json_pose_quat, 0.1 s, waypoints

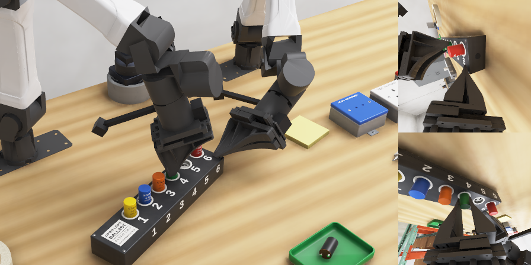R 323 -136 60, 18 26 -95, -84 54 -1, 20. L 331 -30 48, 16 -88 -44, 18 47 -87, 0. Camera 1039 -687 793, -61 53 -59, 63 77 3
{"right": {"position": [0.323, -0.136, 0.060], "rotation": [0.142, -0.476, 0.865, 0.074], "gripper": 0.020}, "left": {"position": [0.331, -0.030, 0.048], "rotation": [0.116, 0.036, 0.849, -0.514], "gripper": 0.000}}

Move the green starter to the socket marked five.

{"right": {"position": [0.322, -0.136, 0.060], "rotation": [0.137, -0.515, 0.843, 0.079], "gripper": 0.010}, "left": {"position": [0.330, -0.029, 0.049], "rotation": [0.118, 0.039, 0.849, -0.513]}}
